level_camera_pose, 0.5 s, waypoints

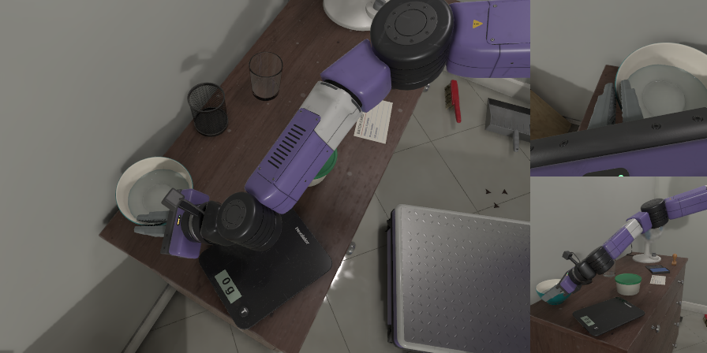R -224 654 227, -79 58 18, 12 -14 98, 11. Camera 714, 1 89 45, 100 -1 0
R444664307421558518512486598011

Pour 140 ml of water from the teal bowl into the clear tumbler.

R446648310420558519512484598000
